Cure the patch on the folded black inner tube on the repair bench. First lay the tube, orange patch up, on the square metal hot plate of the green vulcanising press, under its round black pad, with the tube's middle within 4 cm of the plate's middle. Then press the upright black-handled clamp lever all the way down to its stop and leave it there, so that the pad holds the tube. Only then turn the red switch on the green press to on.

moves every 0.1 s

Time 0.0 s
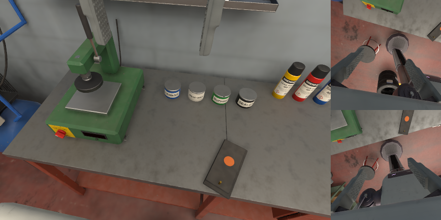C552 R497527296500600500598500482104e547464247 L423542301500600500598500482104e402475242

R501499498 L501499498
L506507501503504495500
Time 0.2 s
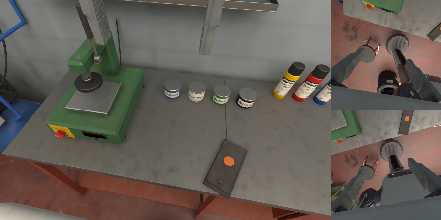C552 R497527296500600500598500482104e547464247 L423542301500600500598500482104e402475242

L514519505508511487500
R500500498 L519527507511516481500
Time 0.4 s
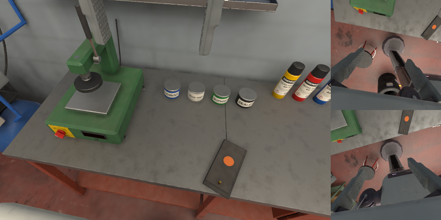C552 R496527296500600500598500482104e546464247 L426547303512599506596491472104e392481242

L520528507513518478500
L521527506513518478500
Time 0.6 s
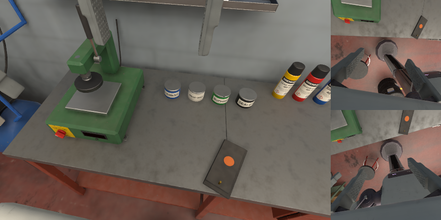C552 R496527296500600500598500482104e547464247 L431553305528595513589479458104e381495242

L522526506513517478500
L522522505511515481500
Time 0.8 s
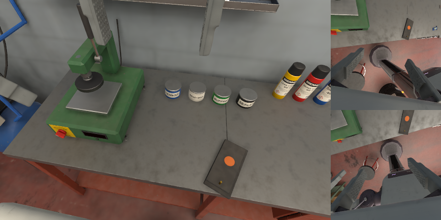C552 R497527296500600500598500482104e548464247 L435559306545588517579470446104e370512245

L519517504508512486500e476566520
L515514503507510489500e487549511
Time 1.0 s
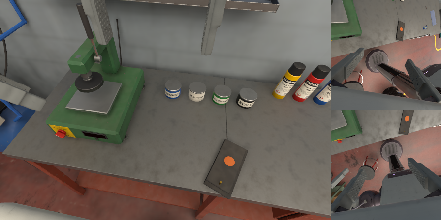C552 R497527296500600500598500482104e548463247 L438562307554582517571466438104e365526249

L514513501507509490500e493534498
L514514501507510489500e496515481
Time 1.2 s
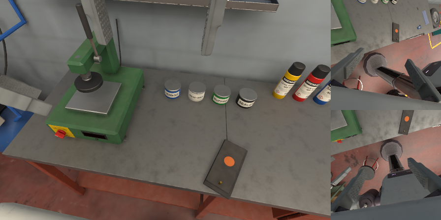C552 R497527296500600500598500482104e547463246 L441565308561577517564464432104e363534249

L516517500508511487500e499501470
L517520501509511485500e501498473
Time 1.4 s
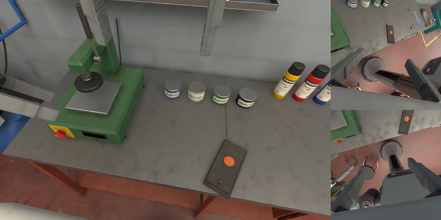C552 R497527296500600500598500482104e547464247 L444570308570570515554463425104e362535244

L523526502510512483500
L530534503511513480500
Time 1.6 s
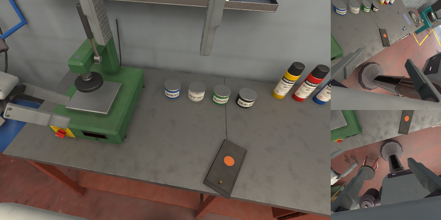C552 R497527296500600500598500482104e547464247 L450576309580559513541462417104e362536242

L536539503512512480500
L540542503511511481500
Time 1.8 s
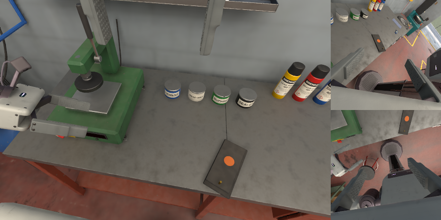C552 R497527296500600500598500482104e547464247 L456582310587549510531464412104e362539246

L542543501510509483500
L543544500509507485500
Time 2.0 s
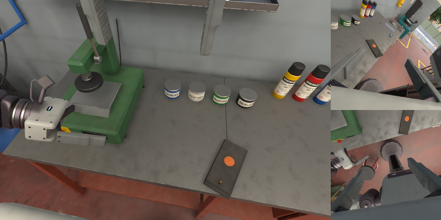C552 R497527296500600500598500482104e547464247 L467593310594534506517468407104e362544254

L544544498507504489500
L546544498506501493500
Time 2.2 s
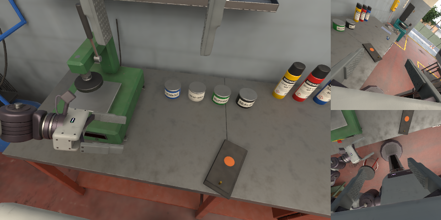C552 R497527296500600500598500482104e547463246 L476602310596526504512471405104e363552265

L547543498504498498500
L548542498501495501500
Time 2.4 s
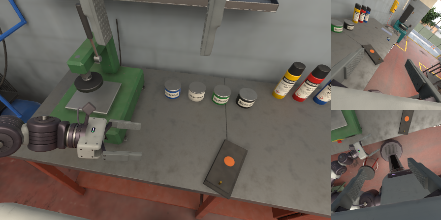C552 R497527296500600500598500482104e547463246 L486611310597525506513474404104e367561274

L549542498500492504500
L549541498500491505500
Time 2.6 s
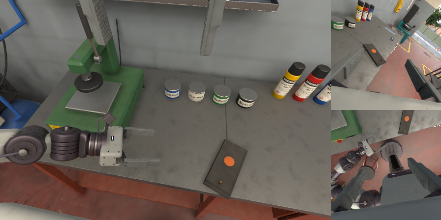C552 R497527296500600500598500482104e547463246 L494617310596527510517474405104e372571282

L548541498499491506500e534549529
L550542497499490508500e541551528
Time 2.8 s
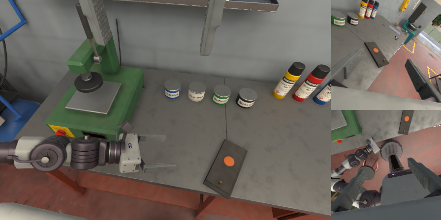C552 R497527296500600500598500482104e547463246 L504626310594530516524474406104e379582288

L549540497498487512500
L550540497496485515500
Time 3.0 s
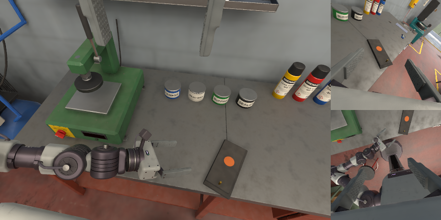C552 R497527296500600500598500482104e547463246 L516636310588540525536476410104e388592293

L550540496495482518500
L549539496494481520500
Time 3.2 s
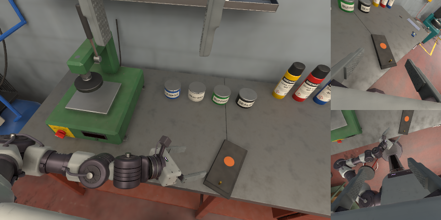C552 R497527296500600500598500482104e547463246 L527644309579551534550478416104e402605296

L549538494494481522500e590549508
L548537494494481522500e596540502
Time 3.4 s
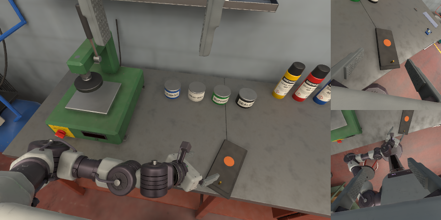C552 R497527296500600500598500482104e547464246 L534650309569561539560482422104e420615298

L548537493494480522500
L545535492494480521500
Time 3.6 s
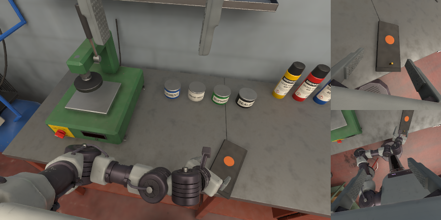C552 R496527296500600500598500482104e546463246 L546660308549574546575491434104e440621298

L535532492495484517500
L523530493496489512500
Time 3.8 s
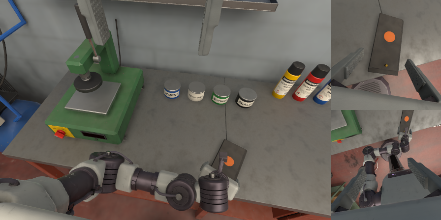C552 R496527296500600500598500482104e545463246 L553666307535581548582498443104e456624294

L510520496498494506500
L502508498
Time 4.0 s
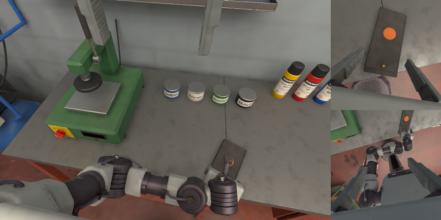C552 R496527296500600500598500482104e545464247 L555670306531582548584500446104e462625291

hold
hold
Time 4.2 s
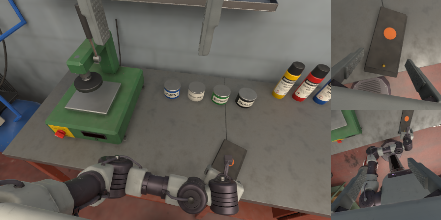C552 R496527296500600500598500482104e546464246 L555670306531582548584500446104e463625291

hold
hold
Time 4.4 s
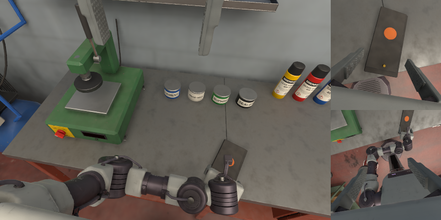C552 R496527296500600500598500482104e546464246 L555670306531582548584500446104e463625291

hold
L500500498
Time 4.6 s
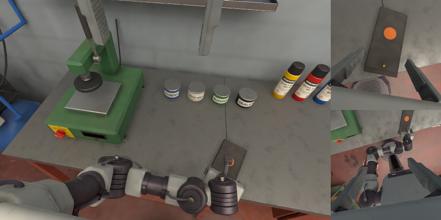C552 R496527296500600500598500482104e546464246 L555670306531582548584500446104e463625291

L500499498
hold
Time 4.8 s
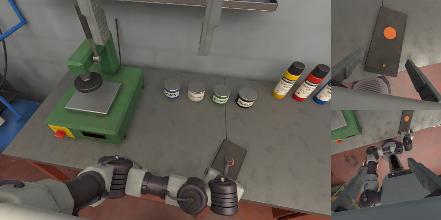C552 R496527296500600500598500482104e546464246 L555670306531582548584500446104e463625291

L500499499
hold
hold
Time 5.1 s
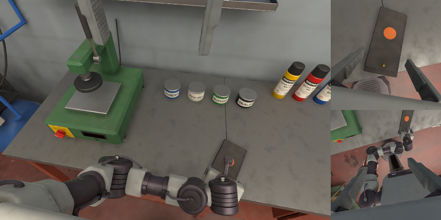C552 R496527296500600500598500482104e546464246 L555670306531582548584500446104e463625291

L499510499
L498520500
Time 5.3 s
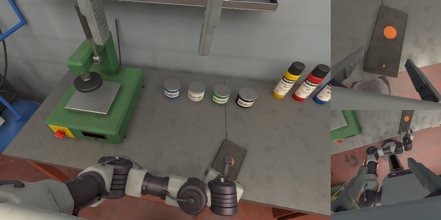C552 R496527296500600500598500482104e546463246 L555673306531582548584500446104e463625291

L497521500
L498515500
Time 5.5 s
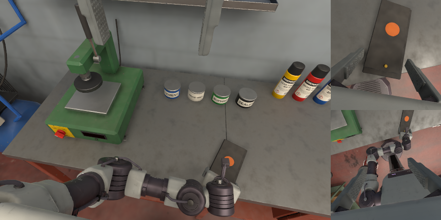C552 R496527296500600500598500482104e546464246 L554677306531582548584500446104e463626290

L499513499
L500511499
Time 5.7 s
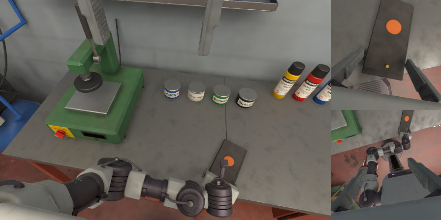C552 R496527296500600500598500482104e546464246 L554680306531582548584500446104e462626290

L500507499
hold
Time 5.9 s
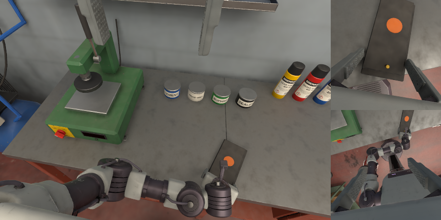C552 R496527296500600500598500482104e546464246 L554681306531582548584500446104e462626289

hold
L500500499500500500484
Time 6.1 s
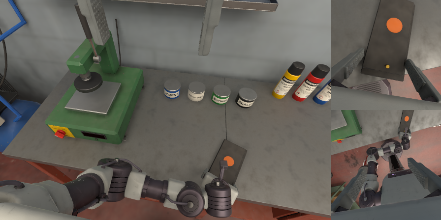C552 R496527296500600500598500482104e546464246 L554681306531582548584500446104e462626289

hold
hold
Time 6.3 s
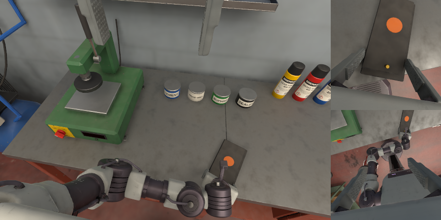C552 R496527296500600500598500482104e546464246 L554681306531582548584500446100e463626289

hold
hold
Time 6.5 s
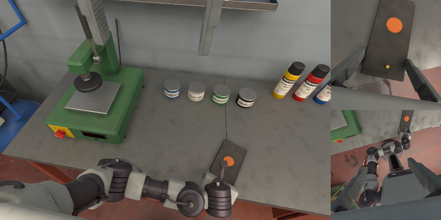C552 R496527296500600500598500482104e546464246 L554681306531582548584500446099e463626289

hold
L499497499
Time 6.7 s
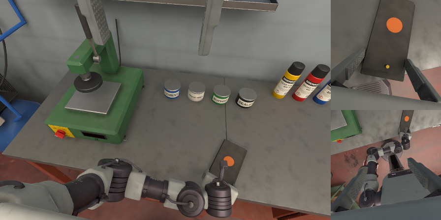C552 R496527296500600500598500482104e546464246 L554681306531582548584500446099e462626289

L499484499
L496470501
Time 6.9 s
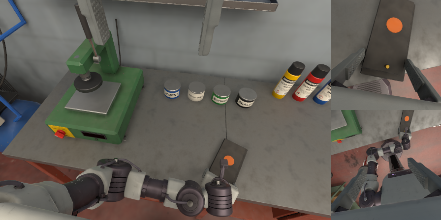C552 R496527296500600500598500482104e546464246 L554677306531583547584500446099e462627289

L483467510500497500500
L467472520500494500500
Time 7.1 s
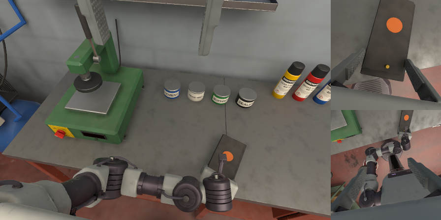C552 R496527296500600500598500482104e546463246 L549671309529583548585500448099e459626290

L456478526501492500500
L453481528501491500500
